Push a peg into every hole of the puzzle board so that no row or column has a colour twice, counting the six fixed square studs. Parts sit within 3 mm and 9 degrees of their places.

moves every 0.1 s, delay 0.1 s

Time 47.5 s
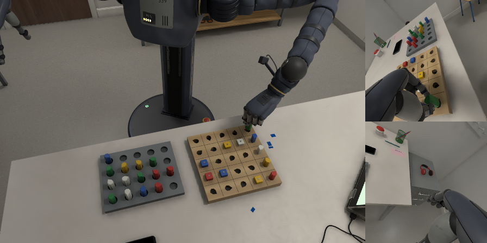C551 R382614407500600500471500404096t515488623i521606624m504606625r487607622l472604602e346606486 L560676392500600500584500555005t515468624i516441625m507455562r490457556l478458551e618598467

L500501500499499501500
L500503500
L500504500499499501500
L500504500
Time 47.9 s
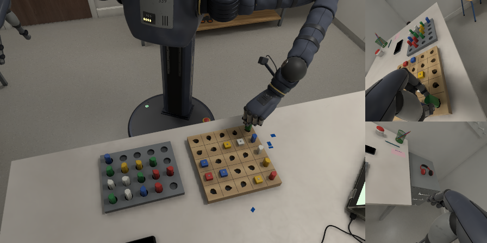C551 R382614407500600500471500404096t515488623i521606624m504606625r487607622l472604602e346606486 L560677392499600498583502556005t515468624i516441625m507455562r490457556l478458551e618598467

L500504500
L500504500
L500503500
hold
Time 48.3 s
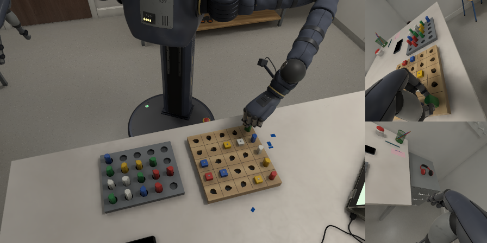C551 R382614407500600500471500404096t515488623i521606624m504606625r487607622l472604602e346606486 L560679392499600498583502556005t515468624i516441625m507455562r490457556l478458551e618599467

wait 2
L500503500
L500506500
L500507500
L500505500
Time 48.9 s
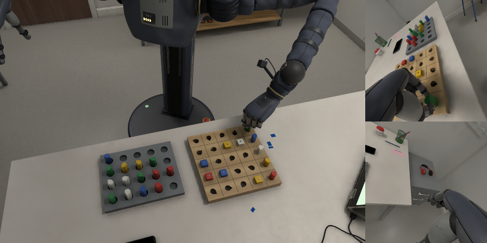C551 R382614407500600500471500404096t515488623i521606624m504606625r487607622l472604602e346606486 L560680392499600498583502556005t515468624i516441625m507455562r490457556l478458551e618599466

L500503500
hold
hold
L500500500t501493498i501507498
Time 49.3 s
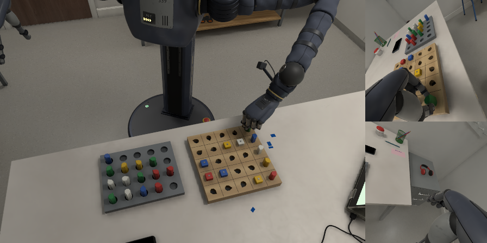C551 R382614407500600500471500404096t515488623i521606624m504606625r487607622l472604602e346606486 L560681392499600498583502556005t515468624i516441625m507455562r490457556l478458551e618599465

L500499500t499500500i500501500
L500498500t500502500i500499500
L500496500t500503500i500497500
L499487499501499499500t501503500i500496500
L495479498502498499500t500507500i499491500m500500502r500501502l500501501
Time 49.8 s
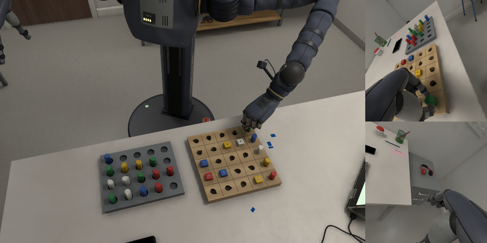C551 R382614407500600500471500404096t515488623i521606624m504606625r487607622l472604602e346606486 L560679392499600499583501556010t515472624i516438626m507455562r490457556l478458551e618598466

L483479493501496499500t500505500i499491500m500503504r501503503l501503503
L470483488500495500500t500504500m500500506r500502506l500501504
L459491483500495500500m500502508r500501504l500501503
L454497480500495500500m499500506r500500503l500501505
